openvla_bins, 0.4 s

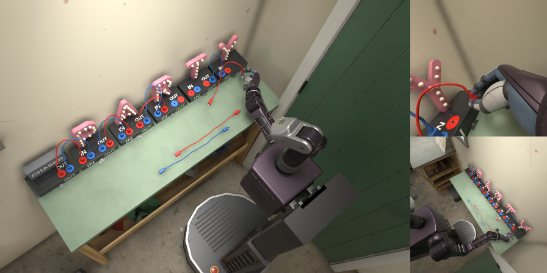R 179 -297 1644, -59 -54 60, 76 -63 18, 7, tips 13 27 105, 20 46 105, 5 49 106, -9 36 47, -18 35 42. Base. Camera 2285, 11 -41 -90

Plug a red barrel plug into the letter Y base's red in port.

90 107 139 130 120 137 0 128 128 128 128 128 128 128 128 128 128 128 128 128 128 128 128 128 128
